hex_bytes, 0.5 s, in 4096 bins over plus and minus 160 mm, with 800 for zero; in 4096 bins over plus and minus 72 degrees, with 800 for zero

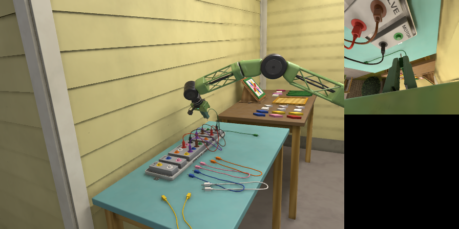R 189 458 1561, 41 84 37, -68 0 74, 11. Base. Camera 1400, -2 26 97, 100 8 0

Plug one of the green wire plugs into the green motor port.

9328059AE80B7977FBFFF800800800
